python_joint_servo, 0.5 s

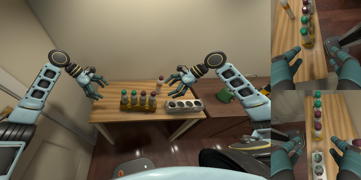R joints 12 67 3 114 102 -90 43, 427 -283 241, 15 56 -82, 97 -26 0, 75, tips 19 -46 131, 19 46 131, -19 46 131, -19 -46 132. L joints 58 30 -38 87 91 -103 31, 492 97 243, -18 -55 -82, -95 30 0, 76, tips 19 46 131, 19 -46 132, -19 -46 131, -19 46 131. Torso joints 718. Base. Head -12 48. Camera 131 -17 617, 65 -14 -75, -21 -98 0
right.servo_j([0.212, 1.170, 0.057, 1.990, 1.776, -1.568, 0.758])
right.gripper.move(0.075)
right.move_thumb(0.019, -0.046, 0.131)
right.move_index(0.019, 0.046, 0.131)
right.move_middle(-0.019, 0.046, 0.131)
right.move_ring(-0.019, -0.046, 0.132)
left.servo_j([1.010, 0.528, -0.672, 1.524, 1.585, -1.805, 0.537])
left.gripper.move(0.076)
left.move_thumb(0.019, 0.046, 0.131)
left.move_index(0.019, -0.046, 0.132)
left.move_middle(-0.019, -0.046, 0.131)
left.move_ring(-0.019, 0.046, 0.131)
torso.move(0.718)
base.move(0.000, 0.000, 0.000)
head.move(-0.209, 0.838)

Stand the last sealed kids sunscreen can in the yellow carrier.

right.servo_j([0.201, 1.173, 0.067, 1.992, 1.777, -1.569, 0.755])
right.gripper.move(0.076)
right.move_ring(-0.019, -0.046, 0.131)
left.servo_j([1.010, 0.528, -0.672, 1.525, 1.585, -1.805, 0.537])
left.move_index(0.019, -0.047, 0.131)
